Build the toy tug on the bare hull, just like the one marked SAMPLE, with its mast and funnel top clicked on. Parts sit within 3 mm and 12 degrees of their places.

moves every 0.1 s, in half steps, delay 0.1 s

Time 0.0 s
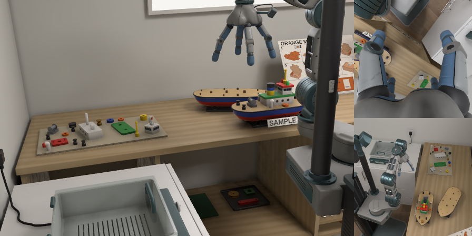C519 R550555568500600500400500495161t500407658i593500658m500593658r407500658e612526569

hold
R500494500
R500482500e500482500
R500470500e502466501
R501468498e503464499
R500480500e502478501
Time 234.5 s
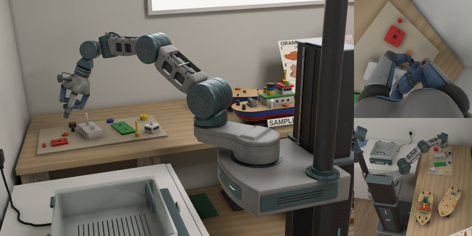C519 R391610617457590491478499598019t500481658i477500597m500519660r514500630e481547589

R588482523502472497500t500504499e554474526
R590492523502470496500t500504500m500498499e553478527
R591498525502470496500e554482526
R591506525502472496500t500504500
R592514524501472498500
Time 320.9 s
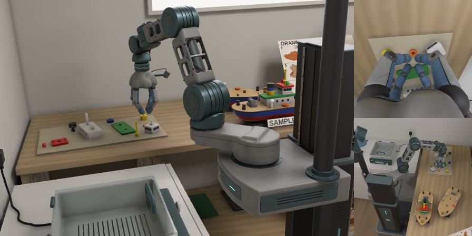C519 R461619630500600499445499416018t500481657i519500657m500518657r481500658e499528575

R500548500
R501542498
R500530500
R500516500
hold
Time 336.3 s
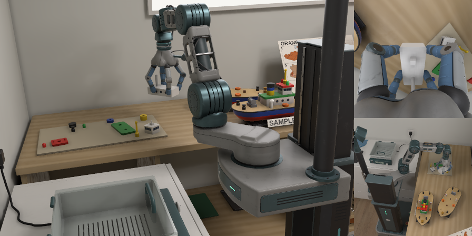C519 R486599647500600500402500478083t500449657i551500657m500551657r449500657e509526578

R619488554500480500500
R619490554501480498500
R617492553501480498500
R617494553500480500500
R619498554500480500500
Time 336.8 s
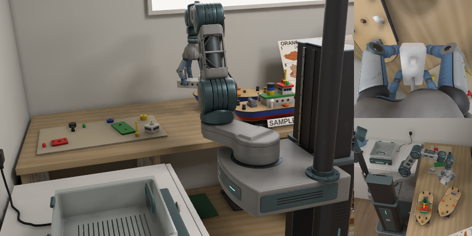C519 R518597661500600499409500459083t500449657i551500657m500551657r449500657e523527589

R619500554503480499500
R617504553503478499500
R615510552500478500500
R613518551500480500500
R597528544
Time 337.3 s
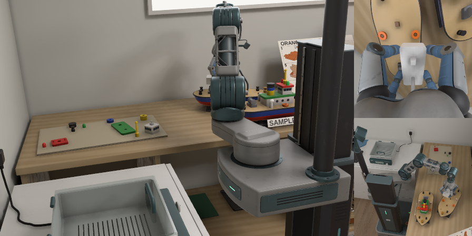C519 R549598676500600499419499442083t500449657i551500657m500551657r449500657e540532603

R577536534
R546540521
R522536510
R505520503503502499500
hold
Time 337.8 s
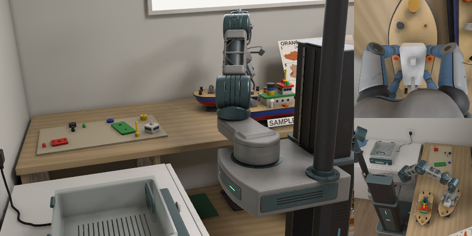C519 R564607682500600499420499440083t500449657i551500657m500551657r449500657e550538612

hold
hold
R498500499
hold
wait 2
R498500499498500499500
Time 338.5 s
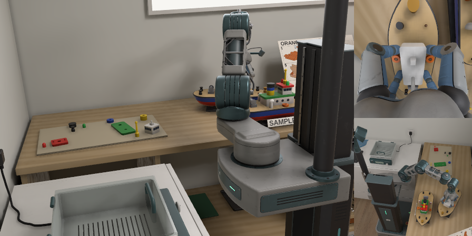C519 R564608682500600500420500440083t500449657i551500657m500551657r449500657e550538611

R498502499
R498504499
R500508500
R500508500
R500508500
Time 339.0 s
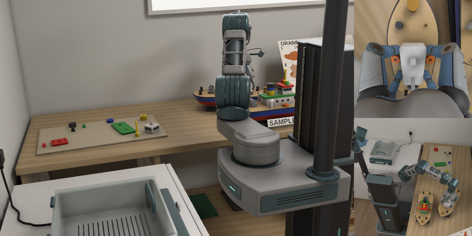C519 R564609682500600500420500440083t500449657i551500657m500551657r449500657e549538612

R501508498
R501508498
R500508500
R500508500
hold
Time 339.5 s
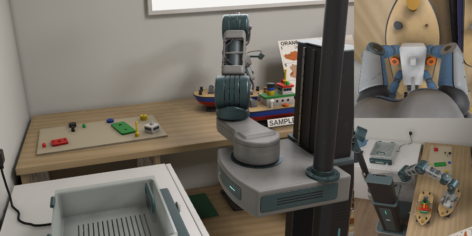C519 R564612682500600500420500440083t500449657i551500657m500551657r449500657e549539612

hold
R500502500t500505499i489499498m500490498r510499498
Rt500502500i496500500m500496500r503500500
Rt500499500i501500500m500501500r499500500
Rt500497500i503500500m500503500r497500500
Rt500495500i505500500m500505500r495500500
Rt500494500i506500500m500506500r494500500
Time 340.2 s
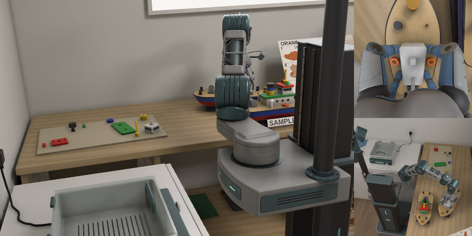C519 R564612682500600499420500440086t500447657i553500657m500553657r447500657e550539612

hold
Rt500498500i502500500m500502500r498500500
hold
hold
R500488500
R500474500
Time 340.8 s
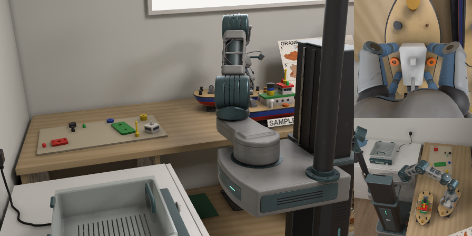C519 R564612682500600499420500440097t500442657i558500657m500558657r442500657e549539612

R500464500
R498464499
R500478500
R501492498
hold
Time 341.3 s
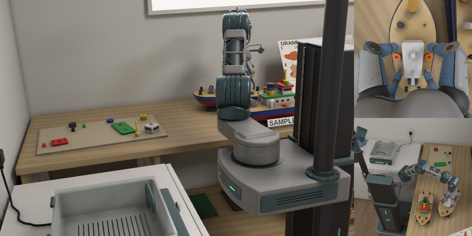C519 R564605682500600500420500440097t500442657i558500657m500558657r442500657e549538612

hold
R498480499t500506500i494500500m500494500r506500500
R494456499t500512500i488500500m500488500r512500500
R479436493500498500500t500512500i488500500m500488500r512500500
R459426487499496502500t500512500i488500500m500488500r512500500
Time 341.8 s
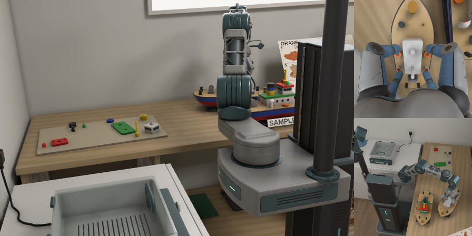C519 R563598682500600500420500440082t500450657i551500658m500551657r449500657e549537611

R432428478501498503500t500511500i488500500m500488500r512500500e459488484
R409438470503502504500t500511500i488500500m500488500r512500500e441484474
R390454464503504504500t500511500i488500500m500488500r512500500e432482467
R386470462500504504500t500511500i488500500m500488500r512500500
R384484461500504504500t500511500i488500500m500489500r512500500
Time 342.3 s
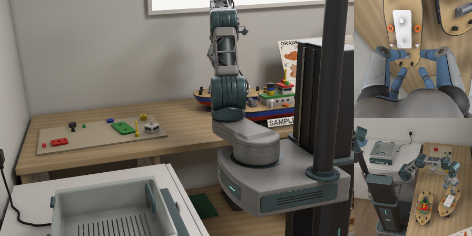C519 R541582675497600502419499441048t500467657i534500658m500534657r466500657e538533605

R383496460503502504500t500505498i491500497m500491497r509500497
R381502459503500504500t500503500i496500500m500496500r504500500
R381506459503496504500t500506498i490500496m500490496r510500496
R383512463503492504500t500514494i478500489m500478490r521500490
R382514462503488504500t500501500i497500499m500497499r503500499
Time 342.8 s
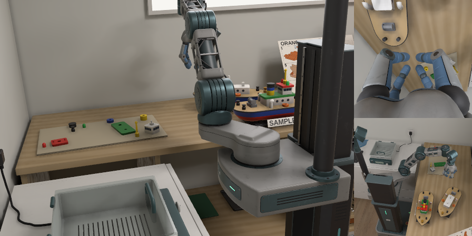C519 R509581665493600504420497440024t500478656i520500655m500521655r479500655e517533596

R383518460503484504500t500506498i490500496m500490496r510500496
R384520461504482502500t500493505i513500506m500512506r488500506e426534464
R384522461505482503500t500495503r490500505e427544462
R385524459505480503500i511500505e434548461
R386526462505480503500e439550466
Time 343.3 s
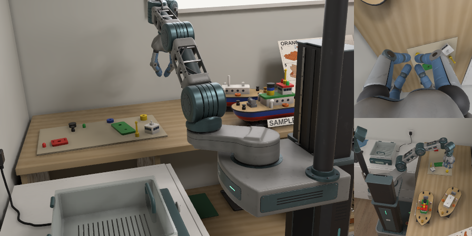C519 R474587653488599507431497427026t500477657i522500657m500522657r478500657e494543586

R385528464505482503500e441550470
R386530462507482504500e440548476
R386532462507484504500
R386532462504486505500
R385534464504486505500
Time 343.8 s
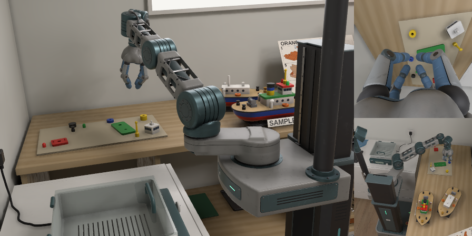C519 R443595643484598509444499417028t500476657i524500657m500523657r477500657e478555579

R387536465504490505500
R388536463504494505500
R390538464504498505500
R393540466503500506500
R406536471503502506500
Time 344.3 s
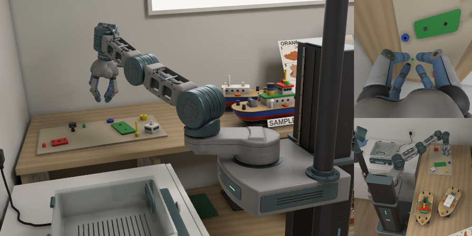C519 R416604634481598512448500414028t500476657i524500657m500524657r476500657e466565576

R422532475502502505500
R431528480502502505500e479532513
R435528485e491528525
R442528486501500503500e511522534
R449526485501498503500e516522529
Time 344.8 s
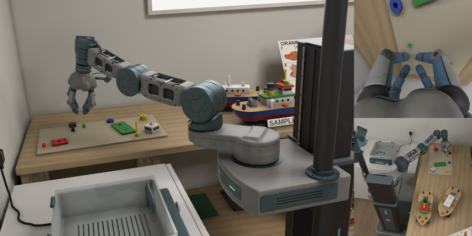C519 R395613628479597513447500415028t500476657i524500657m500524657r476500657e459574577

R461526488e512526523
R471524491500498504500e507528516
R486514497e504524509
Re502518508
R502498501499498502500
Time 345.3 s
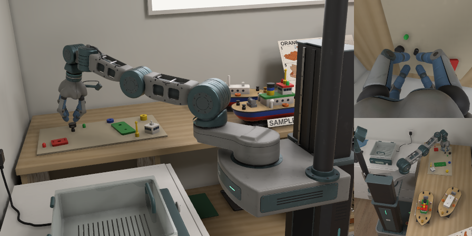C519 R387619625477596514448500414028t500476657i524500657m500524657r476500657e461577581

hold
R502500501500500500500
hold
hold
hold
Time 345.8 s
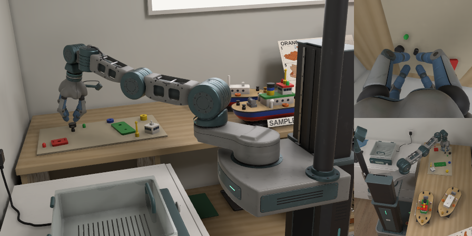C519 R387619625477596514449500414028t500476657i524500657m500524657r476500657e461578582

hold
Rt500501500i496500500m500499500
Ri489500496
Ri486500494
Rt500501500i487500493m500499500
Ri487500493
Ri487500492
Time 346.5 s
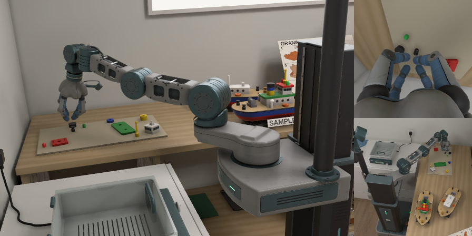C519 R388619625477596514449500414026t500477657i511500653m500523657r476500657e461578582

Ri488500492
Ri488500491
Ri489500490
Ri489500490
Ri490500490
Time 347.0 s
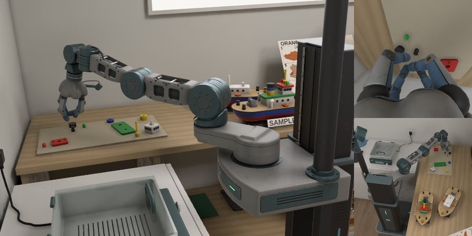C519 R388618625477596514449500414025t500478657i492500639m500522657r476500657e461578582

Ri490500489
Ri491500489r506500500
Ri492500489r514500494
Ri494500491
Ri496500492r514500493
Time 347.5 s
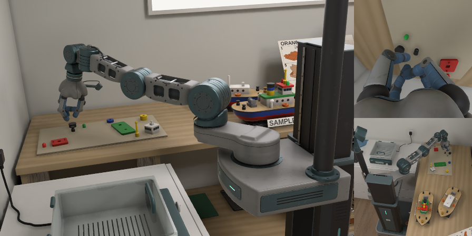C519 R388618625477596514449500414025t500478657i480500626m500522657r480500657e461578582

Ri496500492r513500493
Ri496500492r513500493
Ri496500492r513500493
Ri496500492r513500493
Ri497500492r513500493
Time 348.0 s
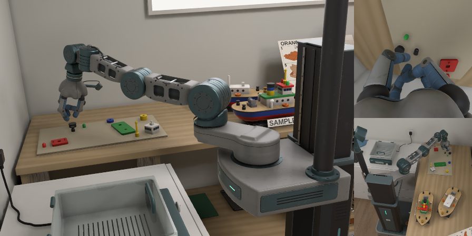C519 R388618625477596514449500414025t500478657i478500618m500522657r485500654e461578582

Ri498500492r513500492
Ri499500493r513500492
Ri499500493r512500492
Ri500500494r512500491
Ri500500494r507500498
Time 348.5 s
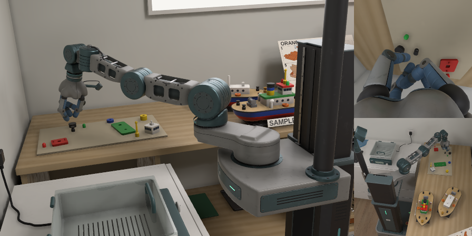C519 R388619625477596514449500414025t500478657i476500605m500522657r498500646e461578582

Ri500500494r511500490
Ri500500496r511500490
Rr511500490
Rr509500490
Rr507500491
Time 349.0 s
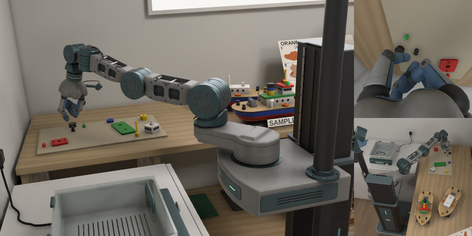C519 R388618625477596514449500414025t500478657i476500598m500522657r510500636e461578582

hold
Rr504500495
hold
hold
R500512500
R500526500e509506509
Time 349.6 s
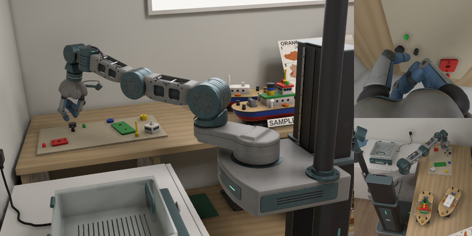C519 R388619625477596514449500414025t500478657i477500597m500522657r514500630e461578582

R500532500499500497500e511504509
R502528501e511504509
R499530497e511506509
R500528500e518500510
R501526503e511502509
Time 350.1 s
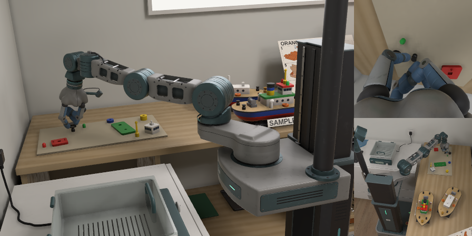C519 R387627625478597513449500414025t500478657i477500597m500522657r514500630e464579584

R500518500e510504506
R499512497e505504503
Re502502501
hold
hold
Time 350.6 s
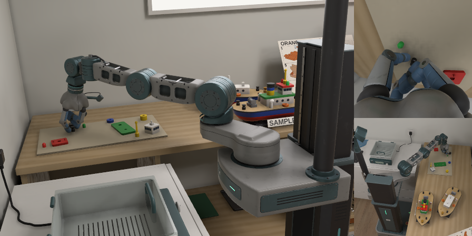C519 R387631625478597513449500414025t500478657i477500597m500522657r514500630e465580585

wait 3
Rt500504501m500497500
hold
hold
Rt500504501m500497500
Rm500497500
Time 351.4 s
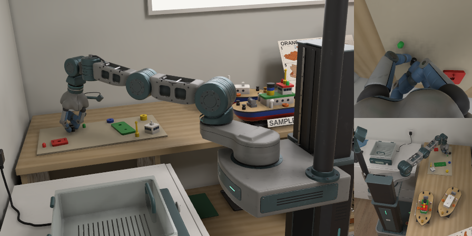C519 R388631625478597513449500414019t500482658i477500597m500520657r514500630e465580585

Rt500504500
Rt500504500m500497500
Rt500504500m500497500
Rt500504500
Rt500506499m500497500
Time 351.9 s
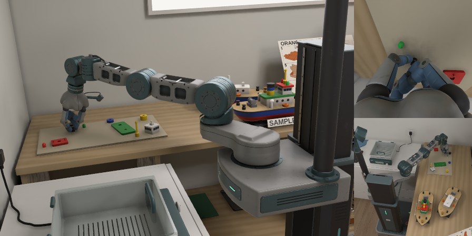C519 R388630626478597513449500414011t500486660i477500597m500516658r514500630e465579585

Rt500509496
Rt500510495m500497500
Rt500507496m500497500
Rt500505497m500497500
Rt500503498m500497500
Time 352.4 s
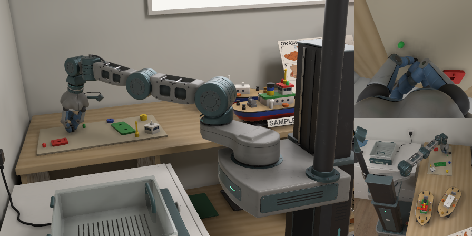C519 R388630626478597513449500414009t500491658i477500597m500519660r514500630e465579585

Rt500501498
Rt500501498m500496499
hold
Rt500503498
Rt500504498
Rt500506499
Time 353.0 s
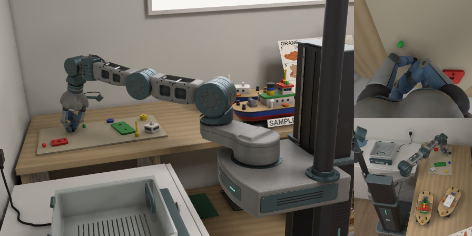C519 R387630625478597513449500414009t500489657i477500597m500517660r514500630e465579585

Rt500504500
hold
Rt500504499
Rt500505497
R500502500t500506496
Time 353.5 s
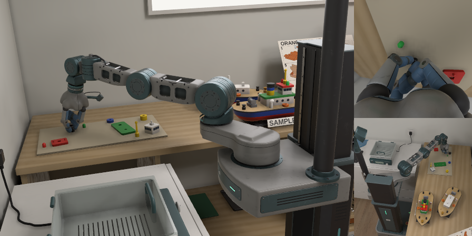C519 R388630625478597513449500414009t500490659i477500597m500518660r514500630e465579585

R500494500t500504497
R501486498m500496499e503480499
R510474494t500503498e515466502
R520468488e529464502
R534470480e540474502
